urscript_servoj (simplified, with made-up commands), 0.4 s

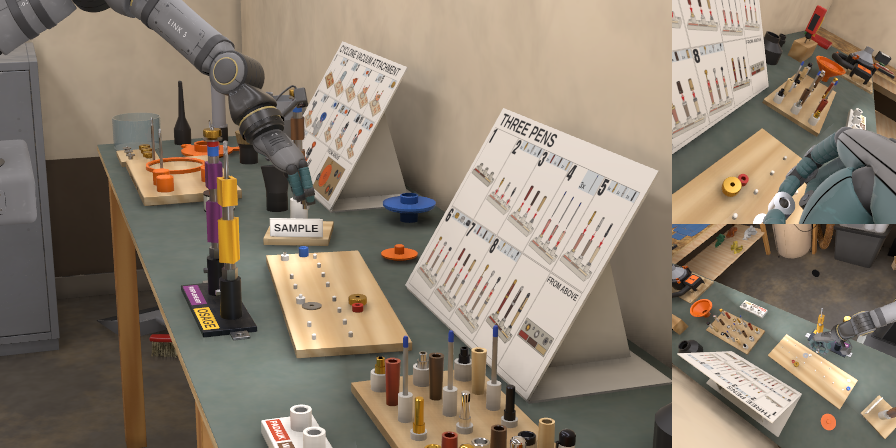R joints 1 55 -45 83 20 21 60, 541 -353 925, 33 -1 -94, 0 -100 1, 5, tips 14 26 90, 15 50 91, 6 37 57. Torso joints 577. Base. Camera 133 -1833 1339, 28 92 -28, 96 -29 -1
servoj([0.0118, 0.9584, -0.7926, 1.4421, 0.3436, 0.3605, 1.0420])
rq_move(239)
set_thumb([0.014, 0.026, 0.090])
set_index([0.015, 0.050, 0.091])
set_middle([0.006, 0.037, 0.057])
set_torso([0.577])
set_base([0.000, 0.000, 0.0000])

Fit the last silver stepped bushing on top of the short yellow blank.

servoj([0.1177, 0.5684, -0.7460, 1.6392, 0.2588, 0.3785, 0.7256])
rq_move(248)
set_thumb([0.014, 0.028, 0.090])
set_index([0.015, 0.049, 0.091])
set_middle([0.005, 0.037, 0.058])
set_base([0.000, 0.000, 0.0002])
